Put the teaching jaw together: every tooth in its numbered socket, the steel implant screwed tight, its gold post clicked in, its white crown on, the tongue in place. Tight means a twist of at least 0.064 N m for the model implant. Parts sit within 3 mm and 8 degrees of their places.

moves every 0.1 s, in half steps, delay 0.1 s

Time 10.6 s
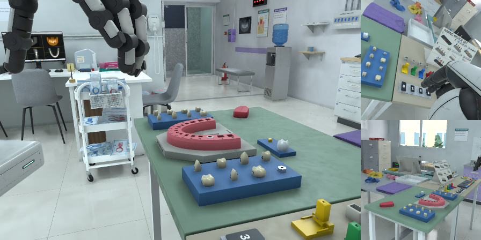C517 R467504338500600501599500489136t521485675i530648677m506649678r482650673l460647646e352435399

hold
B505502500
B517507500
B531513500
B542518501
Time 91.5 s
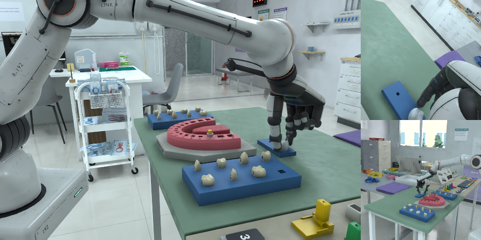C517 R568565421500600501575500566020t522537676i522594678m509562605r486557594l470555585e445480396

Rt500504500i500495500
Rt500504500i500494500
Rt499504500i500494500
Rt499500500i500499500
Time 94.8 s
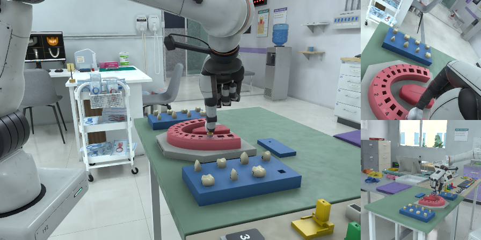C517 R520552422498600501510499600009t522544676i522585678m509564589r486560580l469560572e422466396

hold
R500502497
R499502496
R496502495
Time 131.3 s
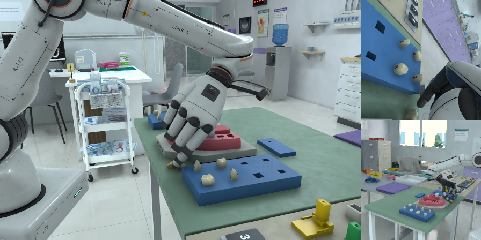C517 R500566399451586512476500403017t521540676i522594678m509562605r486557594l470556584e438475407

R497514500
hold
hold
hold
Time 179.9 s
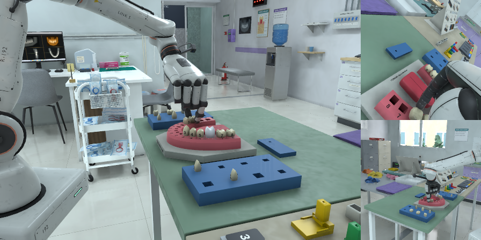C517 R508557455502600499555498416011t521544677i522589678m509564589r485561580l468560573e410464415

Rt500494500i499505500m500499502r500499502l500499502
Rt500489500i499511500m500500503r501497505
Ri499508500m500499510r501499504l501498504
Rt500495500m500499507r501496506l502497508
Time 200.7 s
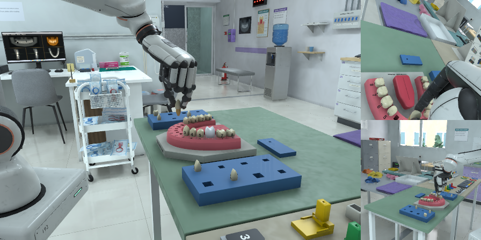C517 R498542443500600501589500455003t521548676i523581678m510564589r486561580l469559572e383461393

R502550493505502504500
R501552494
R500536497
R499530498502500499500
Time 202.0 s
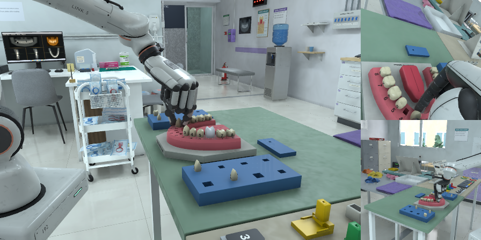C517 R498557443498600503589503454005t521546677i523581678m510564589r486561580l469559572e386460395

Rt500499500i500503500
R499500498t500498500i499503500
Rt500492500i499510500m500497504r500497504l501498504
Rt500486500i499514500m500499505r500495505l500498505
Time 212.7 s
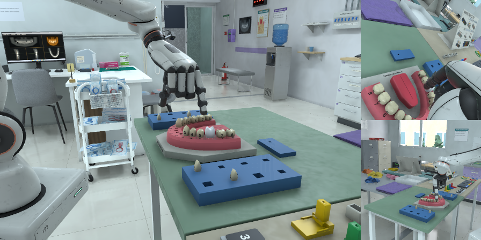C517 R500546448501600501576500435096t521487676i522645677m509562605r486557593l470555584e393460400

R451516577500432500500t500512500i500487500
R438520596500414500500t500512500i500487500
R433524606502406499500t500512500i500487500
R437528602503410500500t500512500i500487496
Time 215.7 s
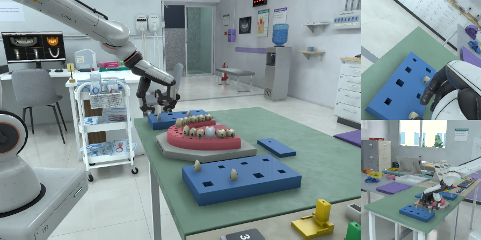C517 R480560480500600500596500529013t524542654i525591656m509562605r486557594l470556584e385461393

R499518498
R500524497i500496500
R500522497i500495500
R499522496t500501500
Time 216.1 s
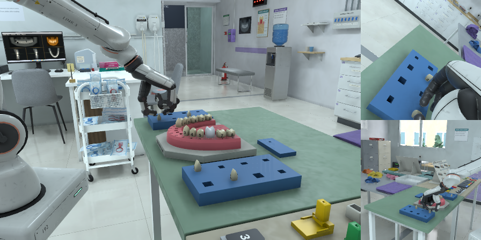C517 R480564480500600500596500529005t524548654i525587656m509561605r486557594l470556584e386461394

R498520497t500502500i501495500
R499512498t500503500i501495500
Rt500503500i501495500
Rt500499500i499500500
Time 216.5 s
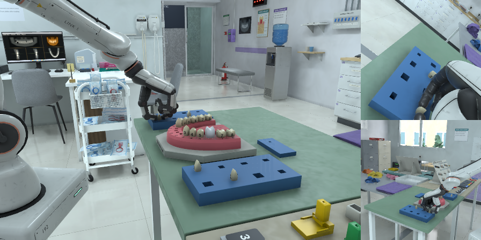C517 R480568480500600500596500529000t524550654i526582657m509561605r486557594l470556584e387460395

Rt500501499i500498499m500500499r500500499l500500499
Rt501504498i501496498m500500496r500500496l500500496
Rt501507497i501494497m500499495l501500496
Rm500500495r500500496l501501496
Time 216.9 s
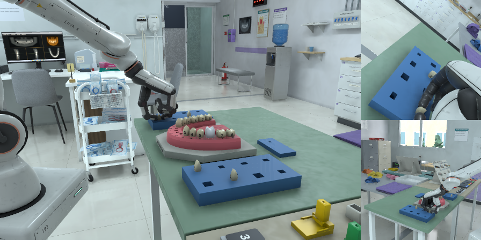C517 R480568480500600500596500529000t525550654i526581656m509562603r486557591l470556582e387460395

R499498498t501507498i501494498m500500495r500500496l501501496
R500486497t500504499i500496499m500500496r500501496
R502472499t500502500i500498500m500500496r500501496l500501497
R500450500m500500496r500501496l500501497
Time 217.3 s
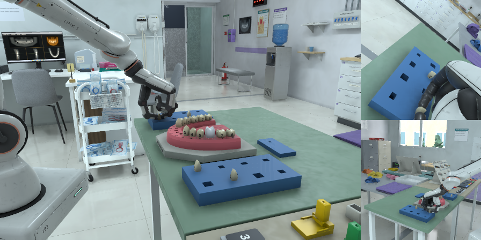C517 R480566480500600500596500529000t524551654i526580656m509561597r486557586l470557577e387460395

R501432494m500501497r500501497
R507420477500502500500i501497498m500502498r499502498
R517420454501506502500t501504498i501496498m500502498r499502498l500501499
R527450421500508503500i501495498m500501497l500501498
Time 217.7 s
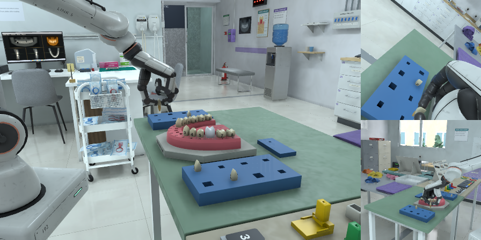C517 R481551477501600501596499528000t524550655i526580656m509563593r486559582l470558575e382461390

R534482395498510501500t501505497i501495497r500502498
R540500382500512500500t501506497i501494497
R541504380499514498500r500501498
R538504386497512500500m500501499
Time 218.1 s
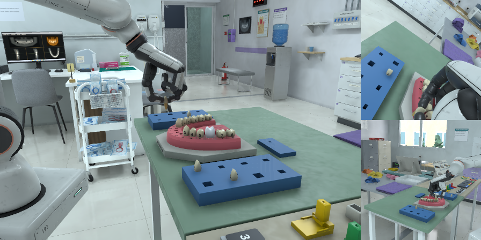C517 R489547455500600502598500520000t525551654i526580656m509563590r486561580l469559573e373463387

R534502395497512500500t500507497i501493497
R526502419497510500500
R516502449
R509502473496502498500
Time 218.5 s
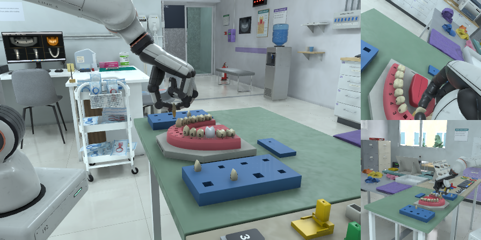C517 R495548436499600502599500513000t524551654i526580656m509564589r486561580l469559573e368463390

hold
Rt501506498i501495498l500501500
Rt501504499i501497499
R500502500t501503499m500499501r500500501l501500501
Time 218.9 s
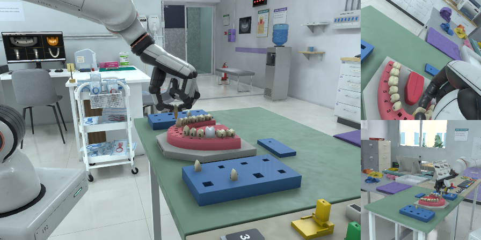C517 R496548434500600501599500513000t524551654i526580656m509564589r486561579l469560572e368463391

R500520500500504503500i500497499m500499502
R499540498499506506500m500499502r500499502l501499502
R500542500m500500502
R500534500500502500500
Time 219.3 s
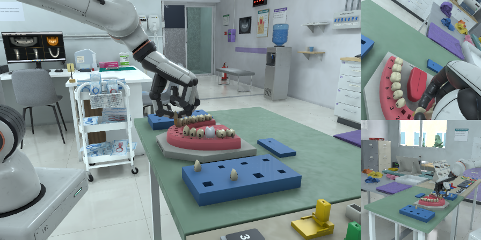C517 R496554434497600500599503510000t524550655i526580657m509563591r486560582l469559574e370463392

R499528498500502500500i501496498
R499524498i501497498
R499524498
R499524498
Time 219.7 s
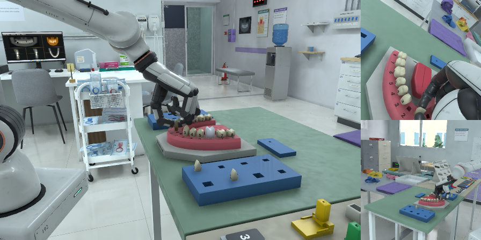C517 R496560434497600500600503509000t525550654i526580657m509563592r486560582l469559574e373462392

hold
R499502498
R499502498i500496499
Rt500505498m500500499r500501499l500500499
Rt500504499
Rt500501500i500499500r500500499
Rt500499500i500501500m500500501r500499501l500500501
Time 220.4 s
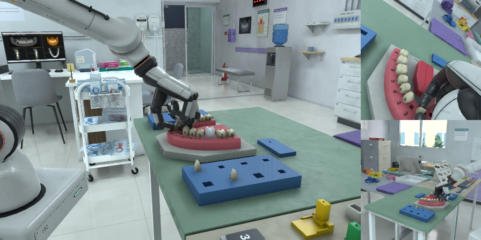C517 R496562434497600500600502509000t524550654i526580656m509563591r486561581l469559573e374462393

Rt500499500i500502500
Rt500498500i500503500
Rt501497500i500503500
Rt500494500i499508501m500499502r500500501l501499501
Rt500494500i498511501m500499507r500497504l501498505
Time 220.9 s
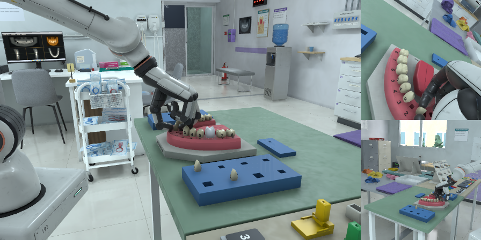C517 R496563434497600500600503509005t525547654i526582655m509563592r486560582l468559574e374462393

Ri498511501m500500508r500496505l500500505
Ri498509501m500500508r500497505l500500505
Ri500501500m499499506r500500503
Ri500497500r500500503l501500502
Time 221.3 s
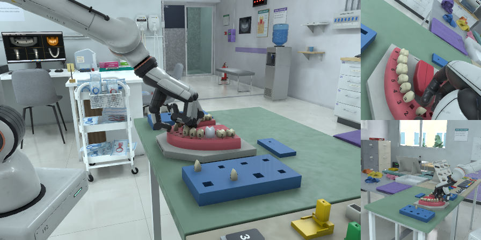C517 R496563434497600500600503509015t524542654i524595656m509562602r486556588l469557580e374462393

R499496498m500500502r500500503l501500502
R499472498r500500503
R502446506l500499501
R509444541500496500500i500499500m500500501r500501502l500499501
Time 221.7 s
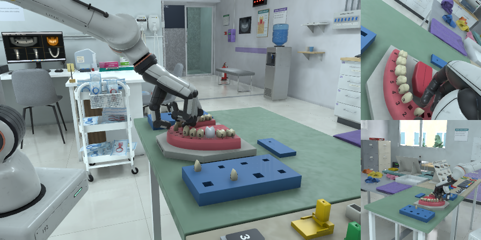C517 R496559434497600500600503509014t524542654i524592656m509562605r486556592l469557583e373462392

R517462581500490500500
R521484608500488500500l501499501
R522498620502486499500l501499501
R524504626502486499500
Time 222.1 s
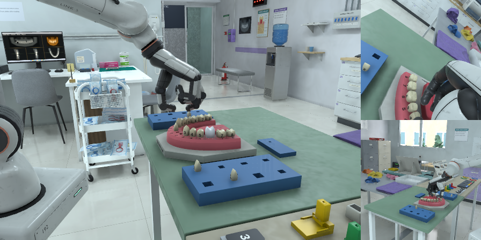C517 R500552452498600499599502515013t524542654i524592656m509561605r486557593l470556584e380461393

R524506628503486498500
R523508624503486498500
R521512615503488498500
R514530583505492496500
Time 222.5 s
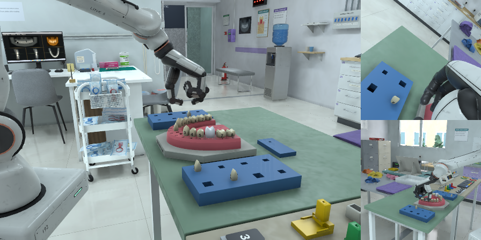C517 R505554479498600498597502525013t524542654i524592656m509562605r486557594l470555584e396461403

R506544543505494496500
R502532516
hold
hold
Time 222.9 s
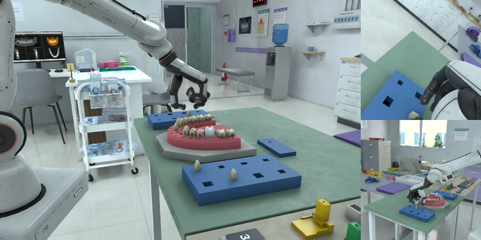C517 R507561489500600499596500529013t524542654i524592656m509562605r486557594l470555584e403462410

hold
R499510496t500502500i500497500
R499520498t500505500i500495500
R499522498i501495500
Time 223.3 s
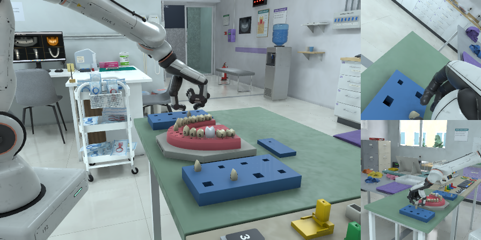C517 R507562488500600500596500529012t524543654i525590657m509562605r486557594l470555584e403462410

R499520498i501495500
R498520497t500502500i501495500
R498520497t500502500i500495500
R499510498t500503500i500495500
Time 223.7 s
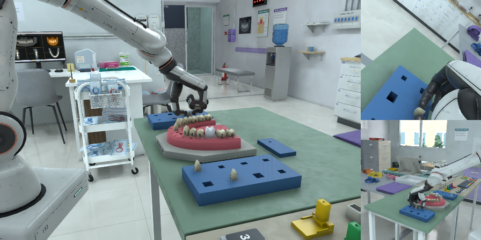C517 R506567488500600500596500529004t524547655i526584657m509562605r486557594l470555584e404462411

Rt500504500i500495500
Rt500499500i500499500
Rt501502498i501498498m500500499r500500499l500500499
Rt501505497i501495497m500500495r500500496l501500496
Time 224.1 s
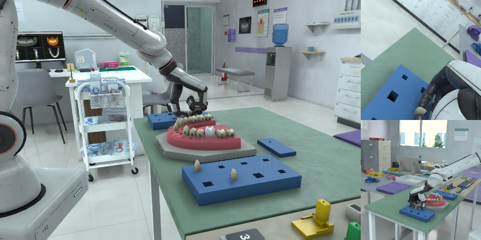C517 R507568488500600500596500529002t524548655i526581657m509562605r486557594l470555584e405462411

R499500498t501507497i501494497
Rm500500495r500500496l501501496
Rt501507498i501494498m500500495r500500496l501501496
R499486498r500500496
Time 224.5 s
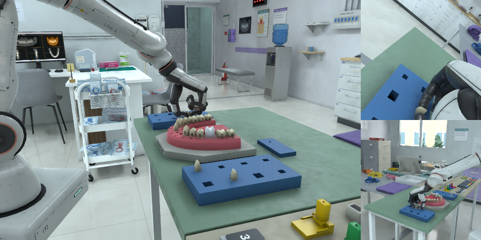C517 R507568488500600500596500529000t525549654i526580656m509562599r486557589l470556580e405462411

R499470498m500500496r499501496l500501497
R499446498i501493497m500500496r499501496l500501497
R498428494500502500500
R493418472500508500500m500501496r500501497l500501497
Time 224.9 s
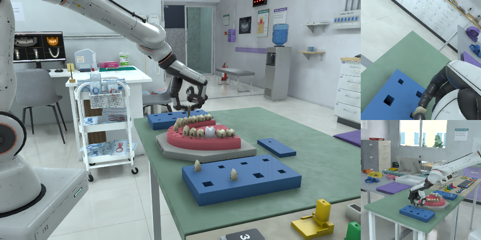C517 R506560488500600500596500528000t525550654i526580656m509562594r486557584l470558575e403462409

R487424444498514501500
R481452411498524501500m500501497r500502498l500501498
R474484386500532503500
R473502374498534501500m500501499r499502499l500501499
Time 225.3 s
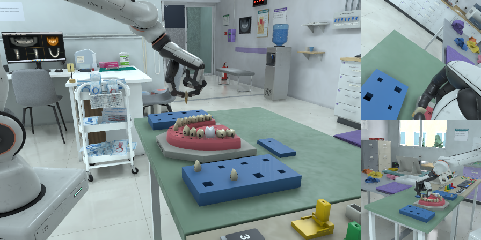C517 R503547474500600501599500515000t525550654i526580656m509563590r486559581l469559573e394460402

R473504374498534501500
R474504378498534501500r499502499
R477504389496532501500
R480504416496524501500
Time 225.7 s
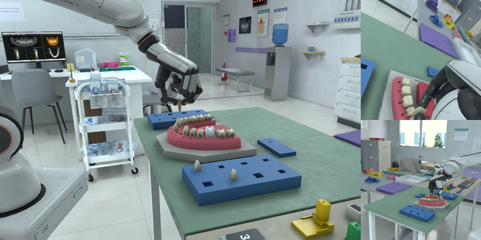C517 R498548448500600502599500490001t525550654i526580656m509564589r485561580l469560572e380461392

R488502446496514501500
R495502474496508501500
R497502490
hold
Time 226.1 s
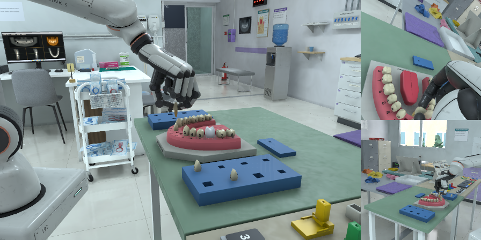C517 R496548438501600501598500480001t525550654i526580656m509564589r485561580l469560572e374462389

hold
R502520499
R502540499
R500544497500502500500
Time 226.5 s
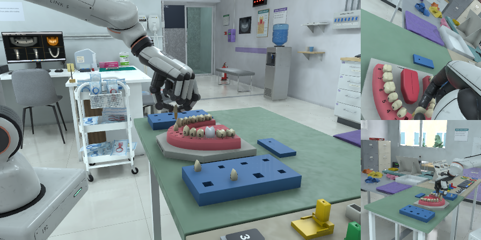C517 R496551438500600500598500480001t525550654i526580656m509564589r485561580l469560572e375462390

R500534497
R499528498
R499524498
R499524498
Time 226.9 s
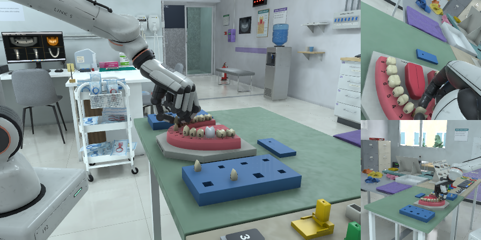C517 R496559438500600500598500479001t525550654i526580656m509564589r485561580l469560572e377462391

R499522498
R499514498
hold
hold
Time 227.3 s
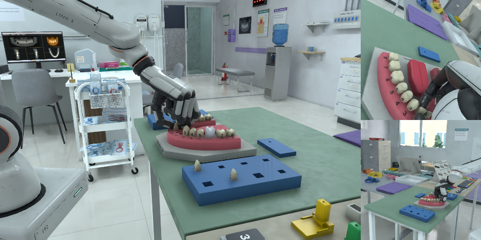C517 R496562438500600500598500479001t525550654i526579656m509564589r485561580l469560572e378461392

R499502498503500500500t500503499i500497499
Rt500499500i500499500
R499502498500500500500i500501500
Rt500499500i500502500
Rt500498500i499503500
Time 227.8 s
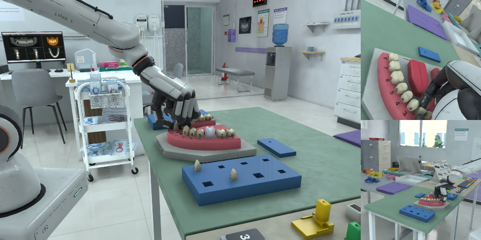C517 R496562438501600501598500479003t524548654i526580656m509564589r485561580l469560572e378461392

Rt500497500i499503500
Rt500492500i498511500m500499506r500497504l501498504
Rt500491501i498512501m500499508r501496505l500498504
Rt500492501i498511501m500500508r500498508l501497508
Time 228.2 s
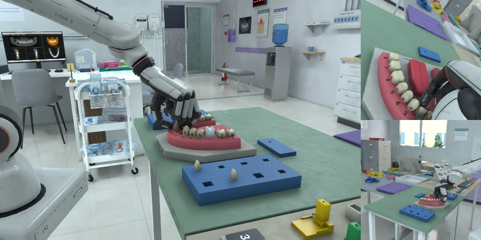C517 R496563438500600501598500479008t524545654i525585655m509563591r485560581l469559573e378461392

Ri500502500m499500508r500499506l500499505
R499484498i500498500m499499507l500500504
R499456498m500499506r500500503l501500502
R506442475500494500500t500502500i500498500m500500503r500500503l501500502
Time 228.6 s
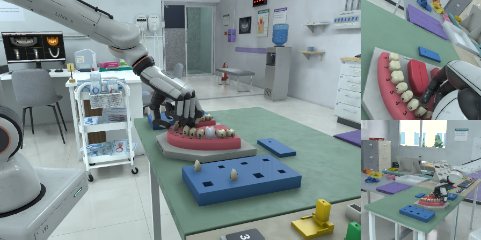C517 R496562438500600501598500479019t524537655i524593656m509562602r486557589l469557580e378461392

R515454435500484500500t500505500m500500502r500500503l501500502
R523474409500476500500r500500503l500500502
R522488407500476500500t500503500
R519498414500480500500l501499501
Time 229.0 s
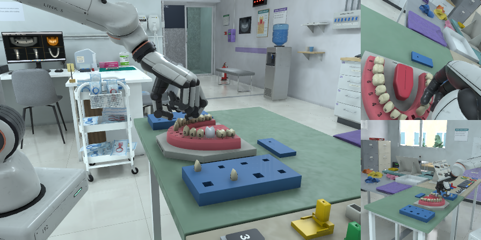C517 R499552426500600501599500490015t524541655i524592656m509561605r486557593l469557583e371463392

R519502417499480498500l501499501
R519502417499480498500
R519502417499480498500
R517502418499480498500
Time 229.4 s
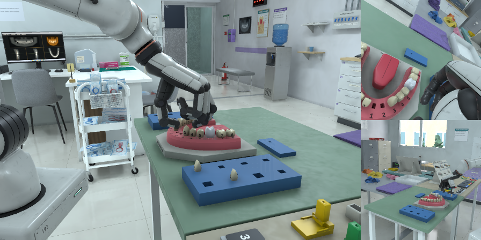C517 R503553408499600502600501506013t524542655i524592656m509561605r486557594l470556585e371462398

R518506415497478500500
R520508411497478500500
R518518422497480500500
R513536445499486498500
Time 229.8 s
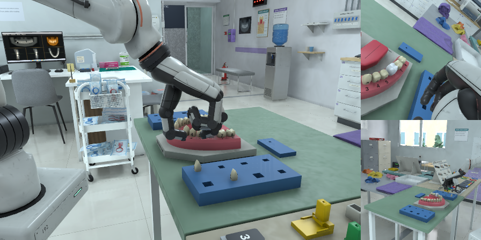C517 R508554390500600501597500522013t524542655i524592656m509561605r486557594l470555585e380461401

R507542469
R501526489498498501500
hold
hold
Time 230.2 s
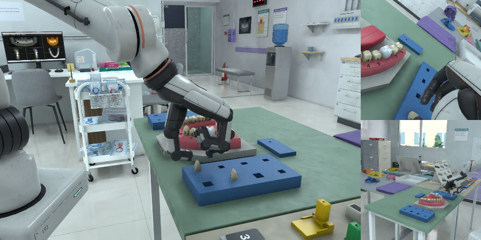C517 R510560382500600501596500529013t524542655i524592656m509561605r486557594l470555585e389460399

R497498500499500498500
hold
R498502501t500504500i501495500
R500512500
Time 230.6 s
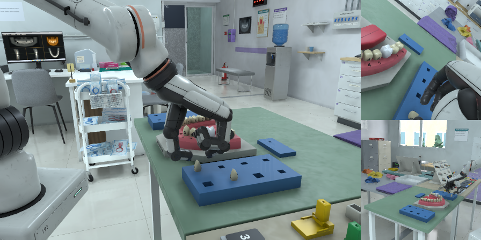C517 R510560382500600501596500529013t524542655i524592656m509561605r486557594l470555585e388460399

R499520498i501495500
R499522498t500503500i500495500
R498522501i500495500
R498522501t500503500i500495500
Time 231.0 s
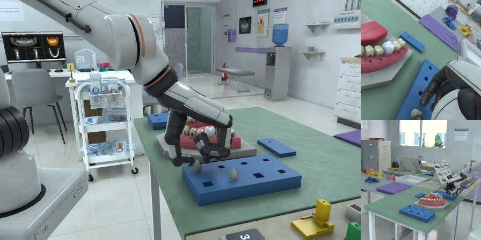C517 R510564382500600500596500529006t524546655i525586657m509561605r486557594l470555585e390460398

R497518500t500503500i501495500
R499508498t500504500i501495500
Rt500500499i500499499
Rt500503498i500497498m500500498r500500498l500500498
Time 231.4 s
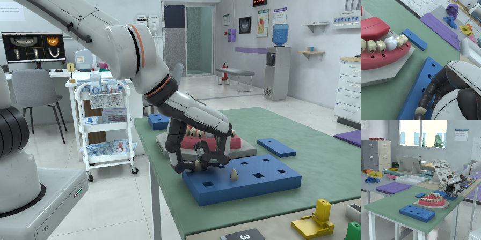C517 R510567382500600501596500529001t524549655i526581657m509561605r486557594l470555585e391460398

Rt501506497i501495497m500499495r500500496l501500496
Rt501507497i501494497r500500496l501501496
Rt501507497i501493497m500500495r500500496l501501496
Rm500500495r500500496l501501496
